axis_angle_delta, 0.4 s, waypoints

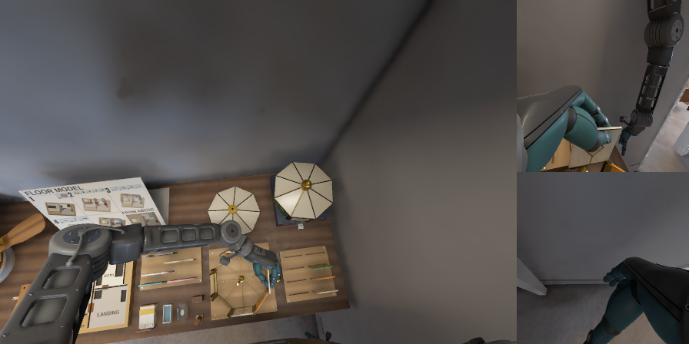R -157 -222 627, 22 31 -93, -50 -78 -38, 96, tips 15 -12 123, 21 106 124, 4 106 125, -13 107 122. L 124 -32 957, -78 -8 -62, 3 99 -16, 0, tips 16 -40 124, 22 -52 126, 5 -52 124, -12 -51 122. Base. Head -7 69. Camera 216 -7 1740, 36 -4 -93, -12 -99 0

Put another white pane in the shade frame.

right position: 0.0 0.0 0.0; thumb: 0.0 0.0 0.0; index: 0.0 0.0 0.0; middle: 0.0 0.0 0.0; ring: 0.0 0.0 0.0
left position: -0.1 0.0 -1.1; rotation: 0.60 0.80 0.02 0.7; thumb: 0.2 -3.3 -1.8; index: -0.4 2.3 -1.3; middle: 0.0 0.7 -0.4; ring: 0.0 0.5 -0.3
base: 0.0 0.0 0.0
